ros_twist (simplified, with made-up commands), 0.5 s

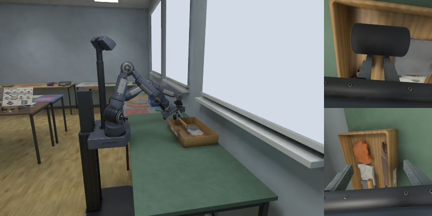R 526 -183 214, 58 0 -81, -81 -1 -58, 100. L 656 183 108, 0 0 -100, 100 5 0, 21. Base. Camera 140 -1586 688, 19 95 -25, 98 -19 0

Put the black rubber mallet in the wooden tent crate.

right_twist: {linear: {x: 0.000, y: 0.000, z: 0.000}, angular: {x: 0.00, y: 0.00, z: 0.00}}
right_gripper: {position: 0.100}
left_twist: {linear: {x: 0.001, y: 0.001, z: -0.025}, angular: {x: 0.00, y: 0.00, z: 0.00}}
left_gripper: {position: 0.000}
cmd_vel: {linear: {x: 0.000, y: 0.000}, angular: {z: 0.000}}
